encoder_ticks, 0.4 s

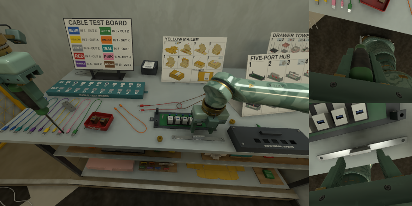R joints 102 42 -98 112 -123 100 39, 461 -175 62, 0 -1 -100, 0 -100 1, 62. L joints 146 69 -110 120 162 -128 96, 382 322 264, 0 0 -100, -2 -100 0, 29. Torso joints 276. Base. Camera 175 4 466, 74 4 -68, 5 -100 0
3204,2531,932,3322,650,3189,2490,62,3713,2828,800,3411,3890,587,3142,29,276,0,0,2048

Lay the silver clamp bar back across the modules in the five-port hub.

3151,2523,918,3309,616,3145,2515,62,3714,2828,799,3411,3891,586,3142,19,275,0,0,2048
